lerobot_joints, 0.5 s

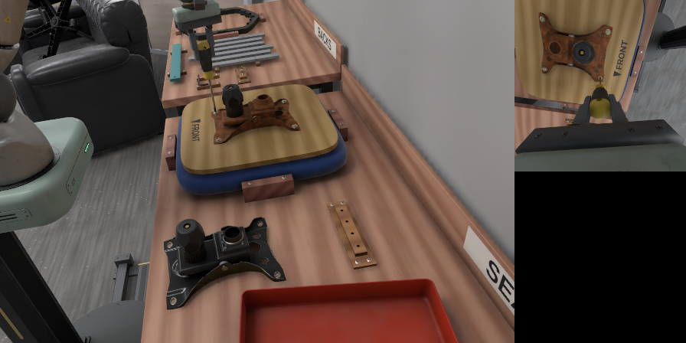R joints -14 30 31 100 -19 55 -52, 450 311 259, 0 0 -100, -97 -25 0, 31. Torso joints 559. Base. Camera 492 -770 624, 4 81 -58, 99 -13 -11
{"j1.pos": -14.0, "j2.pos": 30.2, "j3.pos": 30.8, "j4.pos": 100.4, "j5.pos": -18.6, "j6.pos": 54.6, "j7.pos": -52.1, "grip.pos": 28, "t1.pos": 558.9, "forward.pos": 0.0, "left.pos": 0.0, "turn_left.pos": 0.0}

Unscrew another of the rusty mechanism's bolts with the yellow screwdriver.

{"j1.pos": -3.0, "j2.pos": 34.6, "j3.pos": 46.4, "j4.pos": 101.0, "j5.pos": -29.4, "j6.pos": 57.2, "j7.pos": -112.0, "grip.pos": 19, "t1.pos": 558.8, "forward.pos": 0.0, "left.pos": -0.2, "turn_left.pos": 0.0}
